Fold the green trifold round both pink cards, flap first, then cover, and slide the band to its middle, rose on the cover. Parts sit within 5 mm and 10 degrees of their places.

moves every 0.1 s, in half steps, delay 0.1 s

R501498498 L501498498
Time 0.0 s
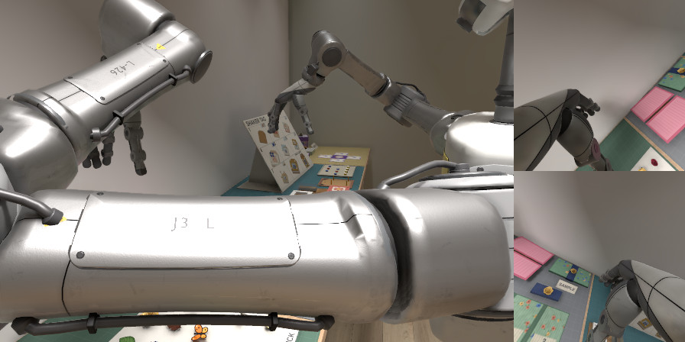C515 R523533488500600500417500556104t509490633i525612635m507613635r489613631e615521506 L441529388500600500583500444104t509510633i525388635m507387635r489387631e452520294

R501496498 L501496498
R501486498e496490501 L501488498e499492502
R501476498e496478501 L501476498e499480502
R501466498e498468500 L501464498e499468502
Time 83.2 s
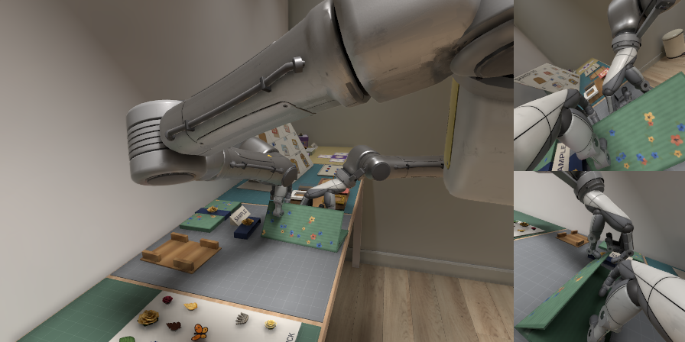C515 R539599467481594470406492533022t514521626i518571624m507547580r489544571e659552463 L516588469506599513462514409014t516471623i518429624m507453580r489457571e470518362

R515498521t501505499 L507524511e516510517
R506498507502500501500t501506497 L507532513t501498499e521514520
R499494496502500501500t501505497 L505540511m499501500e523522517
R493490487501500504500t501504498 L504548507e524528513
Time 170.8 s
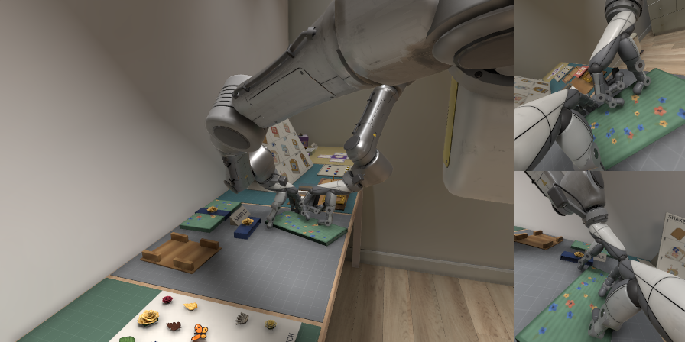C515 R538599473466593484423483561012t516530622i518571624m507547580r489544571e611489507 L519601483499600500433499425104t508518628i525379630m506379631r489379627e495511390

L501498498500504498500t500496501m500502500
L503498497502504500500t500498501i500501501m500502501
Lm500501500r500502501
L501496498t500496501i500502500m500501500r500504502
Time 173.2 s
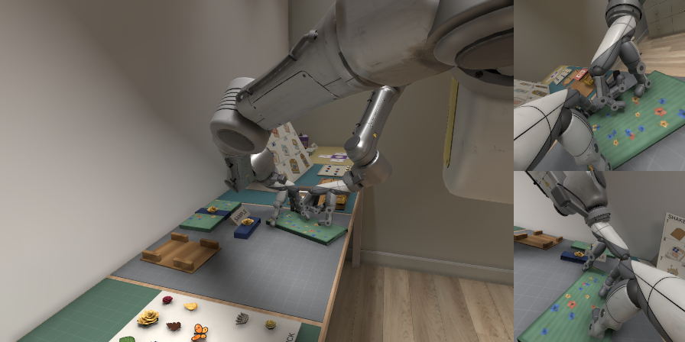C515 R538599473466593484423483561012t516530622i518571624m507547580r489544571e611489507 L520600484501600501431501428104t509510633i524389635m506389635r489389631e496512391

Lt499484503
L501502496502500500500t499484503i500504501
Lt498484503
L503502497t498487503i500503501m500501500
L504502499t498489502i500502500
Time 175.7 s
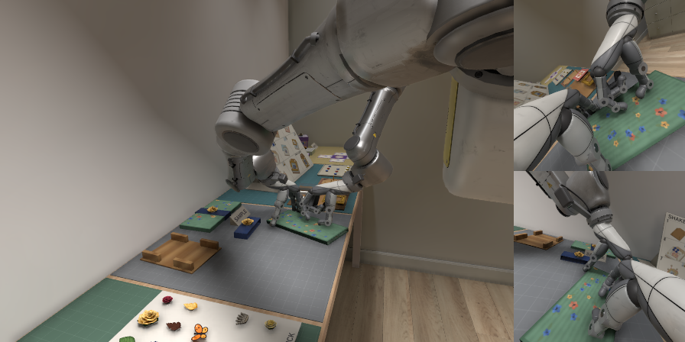C515 R538599473466593484423483561012t516530622i518571624m507547580r489544571e611489507 L521600485500600500431500428104t508514632i524386634m506385634r489386631e498513392

L501498496t500501499i500498499r500498499
Lt500497501i501503502m500502501r500502501
L501496496i501503502
Li500504503m500502501
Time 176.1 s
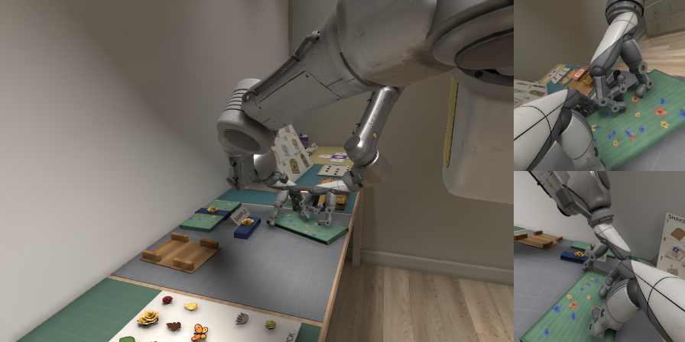C515 R538599473466593484423483561012t516530622i518571624m507547580r489544571e611489507 L521600485499600499431499428104t508515631i524381631m506383633r489383630e499513392

Lt500495501i500501500
Lt500497501i500501501r500502501
L501496498t500499500i500505502
Lt500496501i500505502m500502500r500505501
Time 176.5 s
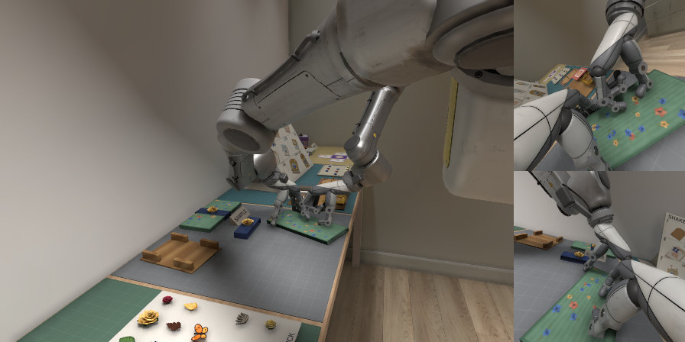C515 R538599473466593484423483561012t516530622i518571624m507547580r489544571e611489507 L521600485499600499431499428104t509511632i525385634m506385634r489385631e499513392

L503496495t500491502i500507502r500505500
Lt500486503i500507502m500503500r500501500
Lt500487503r500501500
Lt499489503m500502501r500502501
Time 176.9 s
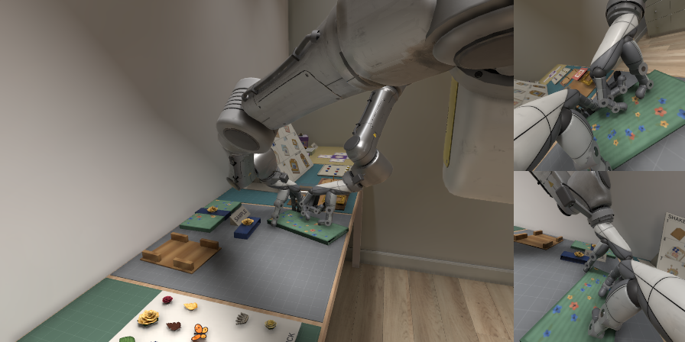C515 R538599473466593484423483561012t516530622i518571624m507547580r489544571e611489507 L521600485499600499431499428104t509509633i525388635m506387634r489388631e499512392

Lt500488503i499508502m500504502
Lt500488503
Lt499488503
Lt499487503r500501500
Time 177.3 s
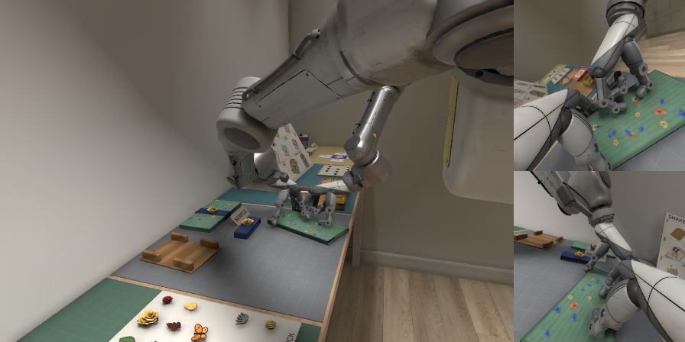C515 R538599473466593484423483561012t516530622i518571624m507547580r489544571e611489507 L521600485499600499431498428104t509509633i525389635m506388635r489388632e499512392

Lt499487503i500506502
Lt499487503
Lt499487503r500502500
Lt499488503
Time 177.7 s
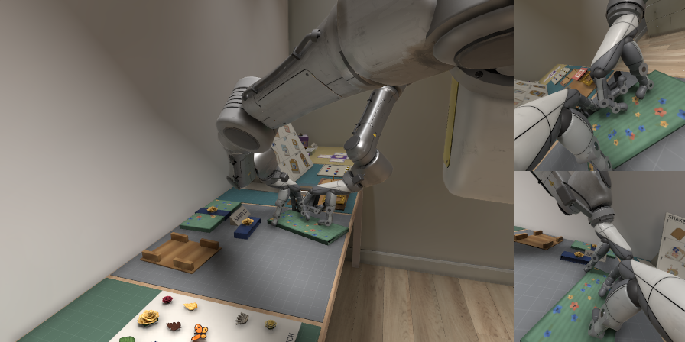C515 R538599473466593484423483561012t516530622i518571624m507547580r489544571e611489507 L521600485499600499431498428104t509509633i525388635m506388635r489388631e499512392

Re490496500 Lt499488503
Re469486501 Lt499488503r500503501
Re451480499 Lt499487503
Re442478497 Lt499487503m500502500
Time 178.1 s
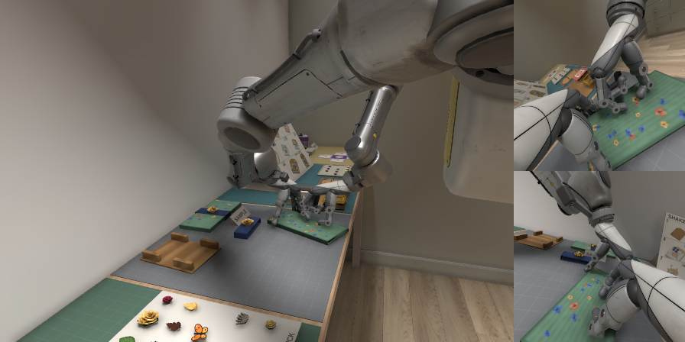C515 R538599473466593484423483561012t516530622i518571624m507547580r489544571e608488507 L521600486499600499431498428104t509509633i525389635m506388635r489389631e499512392

R499498496500500500500e435478495 Lt499487503r500502500
R501498498e441480493 Lt499487503
Lt499487503
Lt499487503r500503501
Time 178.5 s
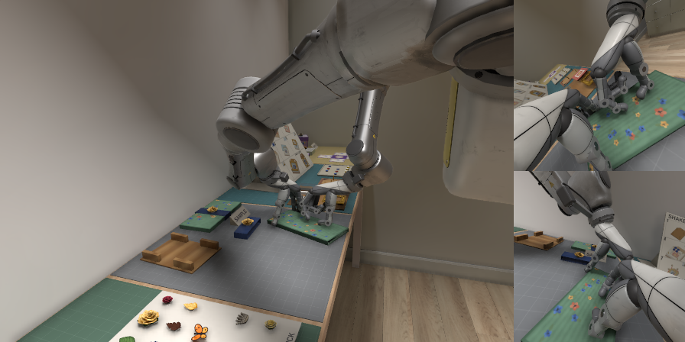C515 R538599473466592483423483561012t516530622i518571624m507547580r489544571e597484506 L521600485499600499431498428104t509509633i525388635m507388635r489389631e499512392

Lt499487502
Lt499487502
Lt499487502r500502501
R497496495 Lt499489502i499505501
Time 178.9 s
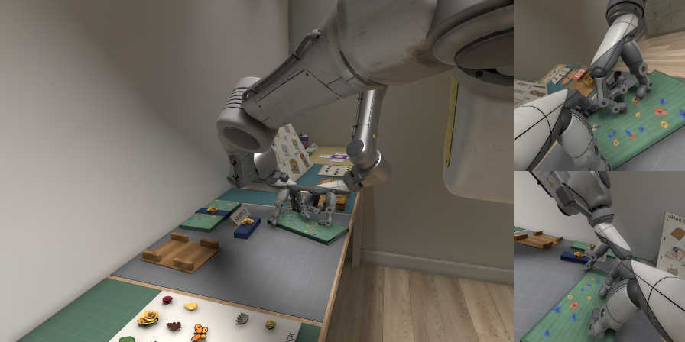C515 R538599473466593483423483561012t516530622i518571624m507547580r489544571e596483506 L521600486499600499431499428104t509509633i525389635m507388635r489389631e499512392

R493492489 Lt499491502i500504501m500501500r500501500
R488492484 Lt499494502i500503501
R480494478 Lt499494501
R476496475 Lt499495501i500502500
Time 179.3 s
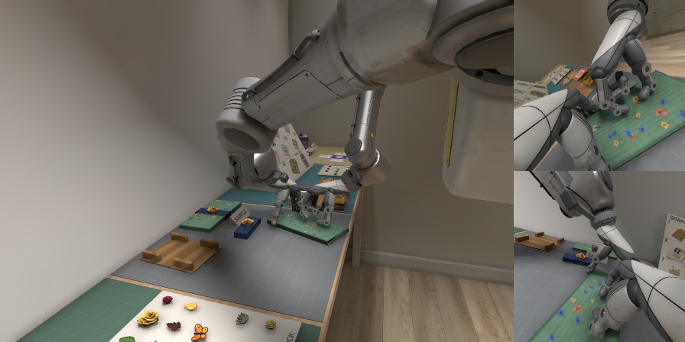C515 R536598471466593483423483561012t516530622i518571624m507547580r489544571e594483505 L521600486499600499431499428104t509510633i525389635m507388635r489389631e499512392

R473498471 Lt499494501
R477500472e450504489 Lt499494501m501500500
R483500479e437494484 Lt500495501m500500501
R489502486e443492485 Lt500495501i500501500
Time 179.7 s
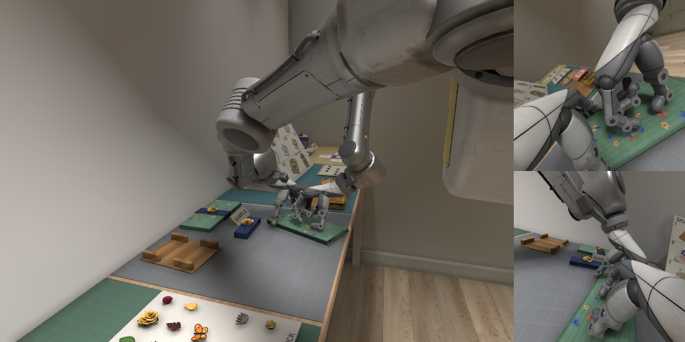C515 R531598466466593483423483561012t516530622i518571624m507547580r489544571e586485504 L521600486499600499431499428104t509511632i525390635m507388635r489389631e498512392

R494504493e463496490 Lt500496502m499500500
R499506496e486506495
R499506496e496506499 L501498498500500500500e507506503
R499506496e500510500 L501500496502500500500t500492502e510516500
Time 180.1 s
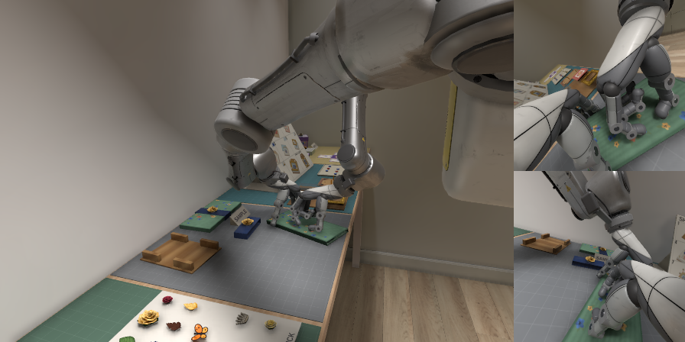C515 R530599465466593483423483561012t516531622i518571624m507547580r489544571e578484501 L521600485500600499431499428104t508512632i525390636m506388635r489389631e498512392

R500508498e507512503 L499500496501500498500t500488503i500501500m500501500e511516495
R500508498e511516502 L499500496501500498500t501482504i500502500m500503500r500501500
Lt500485503
Lt500488503i500501500m500501500
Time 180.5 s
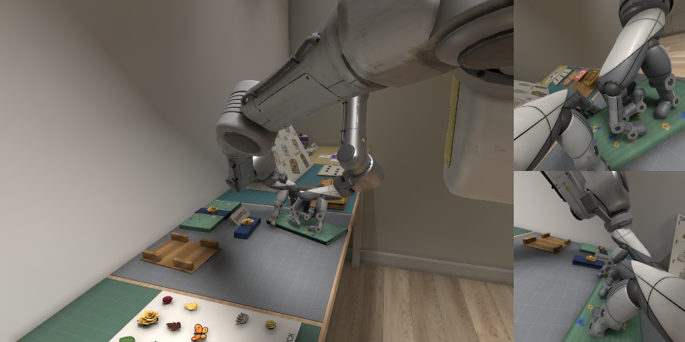C515 R530600464467593483423483561011t517532621i518571624m507547580r489544571e579485502 L521600485501600500431501428104t509511633i525391636m506389635r489390631e498513391

Lt500490503i500499500
Rt499498502 Lt500492502m501500500
Lt501490503
Rt499497503 Lt501485503i500502500r500501500
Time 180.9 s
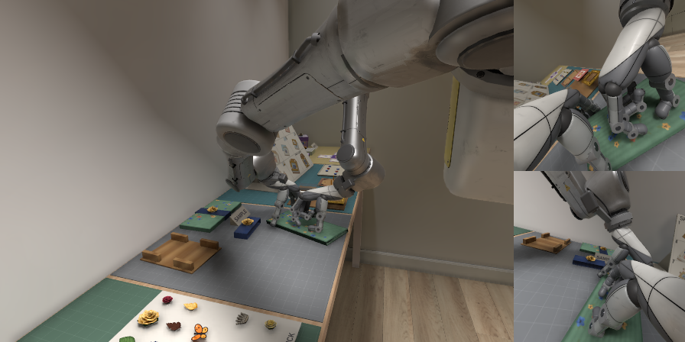C515 R530600464467593483423483561011t517532621i518571624m507547580r489544571e580485502 L521600485501600500431500428104t509512632i525390636m507389635r489390631e498513392

R500506500 Lt501483504i499504501m500501500
Lt500484504
R502508501t499496503 Lt500490504i500502501
Lt500491503
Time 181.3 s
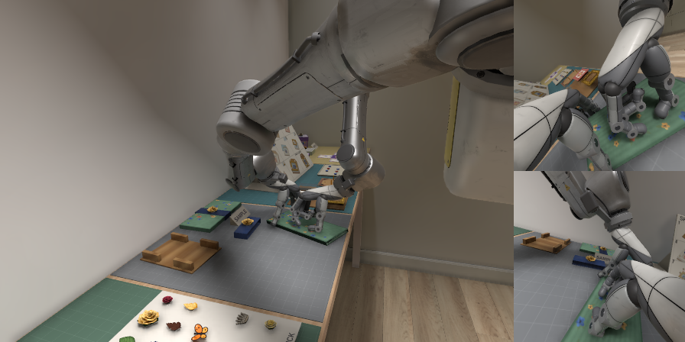C515 R530600464467593483423483561010t517532622i518571624m507547580r489544571e580485502 L521600485500600500431500428104t509510632i525389635m507388635r489390631e498513392

R503508503 Lt500491503
R505508503 Lt500490503m499502501r500502501
R505508503t499495502 Lt500488503
R505508503 Lt500487503m500503501
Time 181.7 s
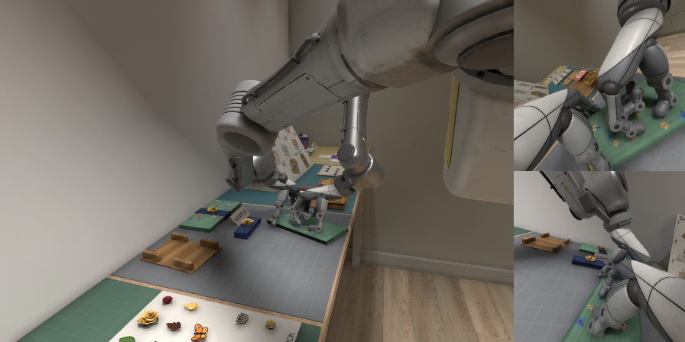C515 R530599465467593483423483561010t517532622i518571624m507547580r489544571e580485502 L521600485501600500431500428104t509510633i525389635m506388635r489389631e499513392

R505508503t499494502 L504502499t500487503i500504501m500504500
R505508503 Lt500487503
R505508503t499494502 L506502499t500487503
Lt500486503
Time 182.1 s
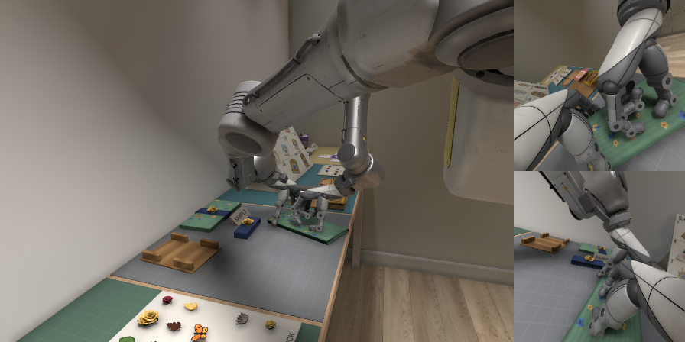C515 R531599465467593483423483561011t517532622i518571624m507547580r489544571e581485502 L521600486500600500431500428104t509509633i525389635m506388635r489389632e499514392

R504508501t499494502 L503500497t500486503
Lt500487503
Rt499494502 Lt500487503
Lt500487503
Lt500486503
Rt499493503 Lt500493502i500502501m500502501r500501500
L501500498t500499500i500501500m500501500r500501500
L501498498t500501500i500499500m500499500r500499500
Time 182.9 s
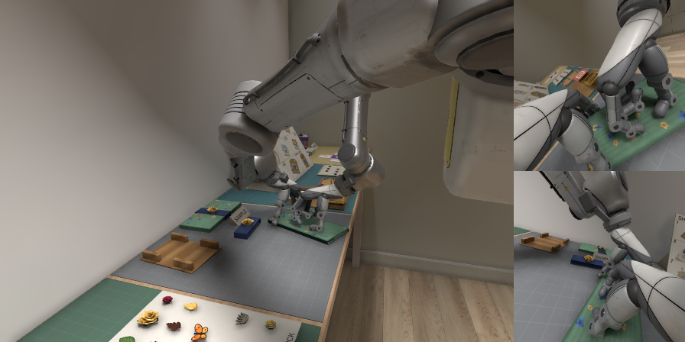C515 R531599466467593483423483561011t517531622i518571624m507547580r489544571e581485502 L521600486500600500431500428104t509509633i525388635m506388635r489389631e499514392

hold
Lt500501500i500499500m500498500r500498500
Li500499499m500498499
Lt500504498i500496498m500496498r500496498
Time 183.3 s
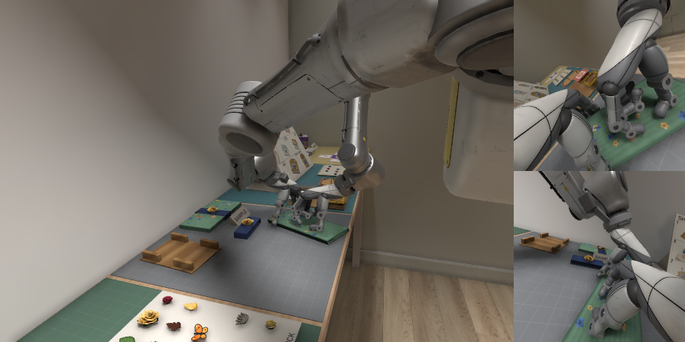C515 R531599466467593483423483561011t516531622i518571624m507547580r489544571e581484502 L522600486501600500431501428104t508512632i525387635m506386635r489387631e500514392

Li500496498m500497498
L499498496t500502499
Lt500499500
Lt500500499i500493496m500498499r500498499
Rt498492502 Lt500502498i500488494m500497498r500496498
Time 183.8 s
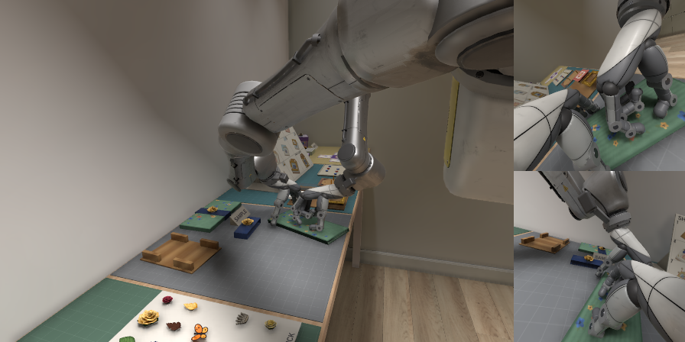C515 R531599466467593483423483561011t516531622i518571624m507547580r489544571e581484502 L521600486501600500431501428104t508515631i525388635m506383633r489384630e499514392

L500496498t500503498i500489494
Li501493496
hold
Lt500501500
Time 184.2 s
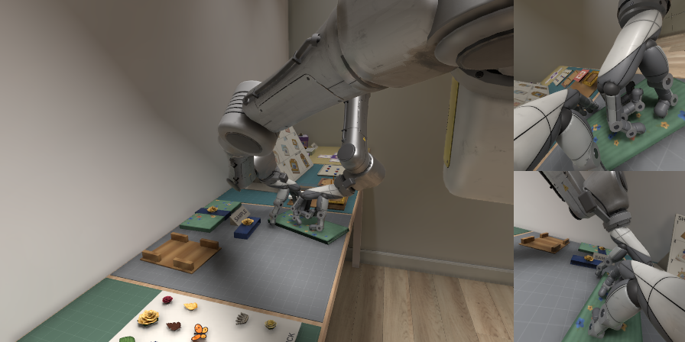C515 R531599466467593483423483561012t516531622i518571624m507547580r489544571e581484502 L521599486501600500431501428104t508516629i525381632m506380631r489380628e499514392

L501496496
L501492496499502502500
L499490494497502503500t500499501i500501500r500502501
R503508497 L499488494497502503500t500498501m500502501
L497488495497502503500i500500499
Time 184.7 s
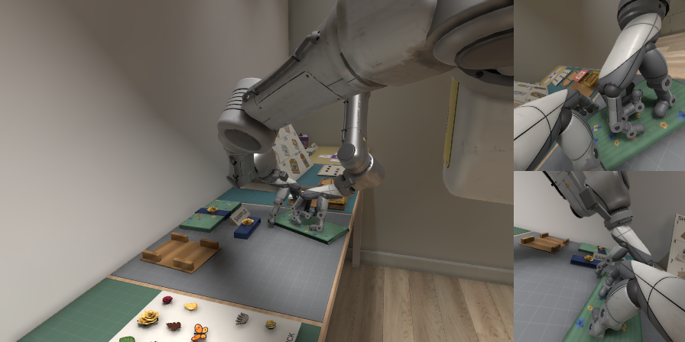C515 R531599466467593483423483561012t516531622i518571624m507547580r489544571e581484502 L521598486500600499430499429104t508517629i525383633m506380631r489380628e499512392

R501508496 L496488493499502502500i500499499
R499508494t499493503 L498492492499502502500i500499499
R498508492 Li500499499
Li500499499
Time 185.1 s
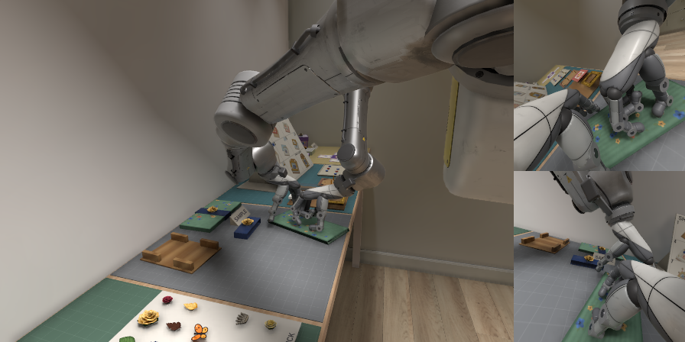C515 R530599465467593483423483561012t516530622i518571624m507547580r489544571e581485502 L520597485498600497429497430104t508515630i524389635m506382632r489382629e498509393

R501506494 Li500493496
hold
Li501492496
Li501494497
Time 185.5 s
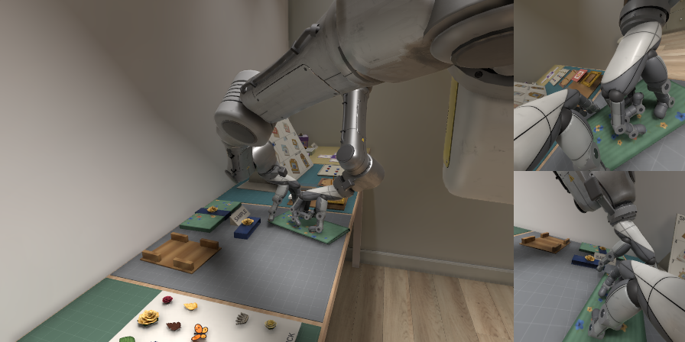C515 R530600465467593483423483561013t516529623i518571624m507547580r489544571e580485502 L520597485498600497429496430104t508515630i524388635m506382632r489382629e498509393

Rt499495502 Li500499499
Rt499495501 Li500499499
Rt499496501 Lt500502499i501489495m500498499r500498499
L501498494502498500500t500505498i501490495m500496498r500495497
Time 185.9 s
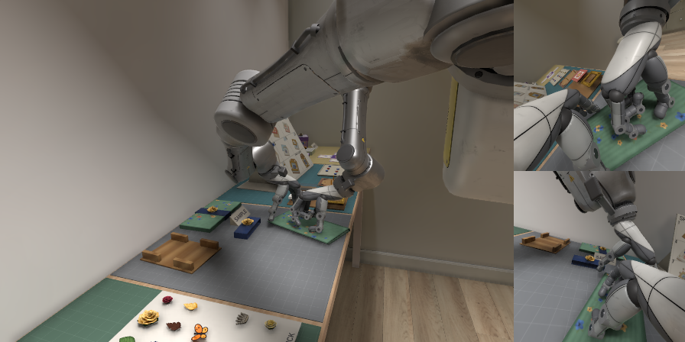C515 R530600465467593483423483561013t516529623i518571624m507547580r489544571e580485502 L520597485498600497429496430104t508515630i524390636m506382632r489382629e498509393

R501502496 L502500491t500504498i500490495
L502502491501500498500i500493496
R501500496t499497501 L500504492503500497500i500494496
L500504490i501495496
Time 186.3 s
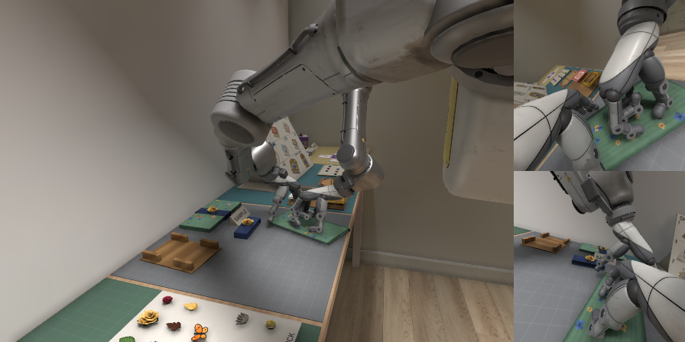C515 R530600465467593483423483561013t516529623i518571624m507547580r489544571e580485502 L520597484499600498429498429104t508519628i524382633m506378630r489377626e497509392

L501502487501500498500
Rt500498500 L502502489501500498500
Li500499499
Rt500499500
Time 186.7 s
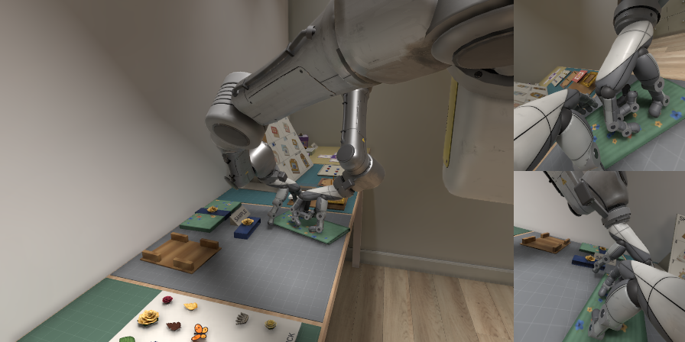C515 R530600465466593483423483561014t516529623i518571624m507547580r489544571e580485502 L520598483500600500430500429104t508519628i525378629m506378630r489377626e494510390

hold
hold
L501498496
Rt500500501
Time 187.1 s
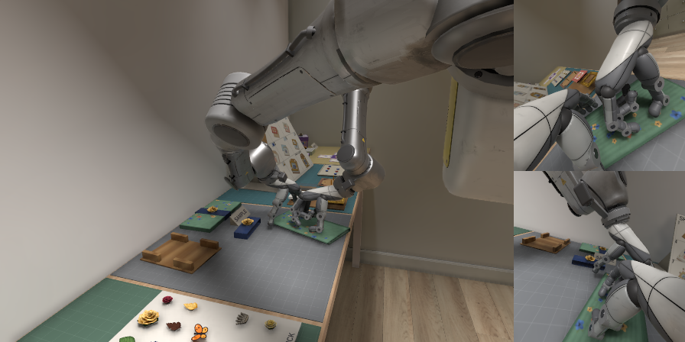C515 R530600465466593483423483561013t516529622i518571624m507547580r489544571e580485502 L520598483500600500430500429104t508519628i525378629m506378630r489377626e494510390

hold
Rt500501500
L501500496
L501502496
L501504496
L501504498
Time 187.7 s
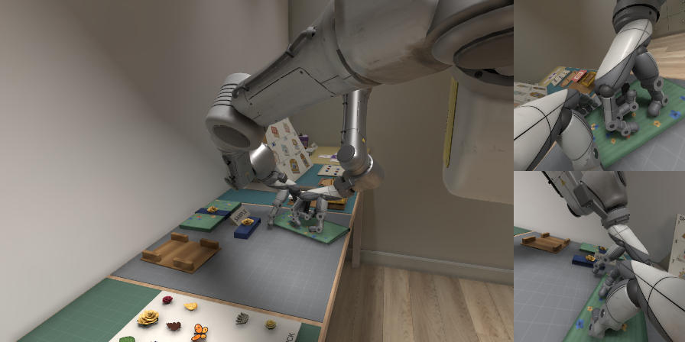C515 R530600465466593483423483561012t516530622i518571624m507547580r489544571e580485502 L520599483500600500430500429104t508519628i525378629m506378630r489377626e494510390

hold
L501500498
L501500498
hold
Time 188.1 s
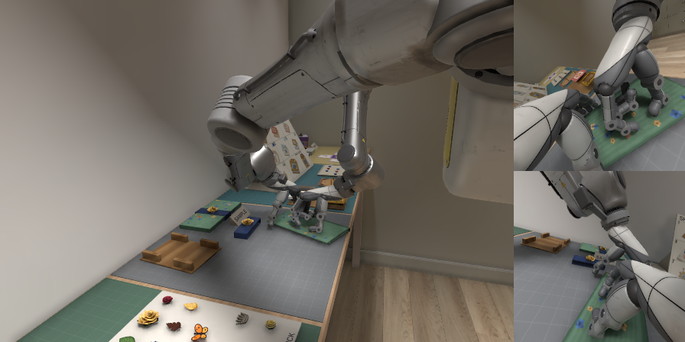C515 R530600465466593483423483561012t516530622i518571624m507547580r489544571e580486502 L521600483500600500430500429104t508519628i525378629m506378630r489377626e495511390

Rt500501500 L504500499m501499499
L504500501
hold
L504498499
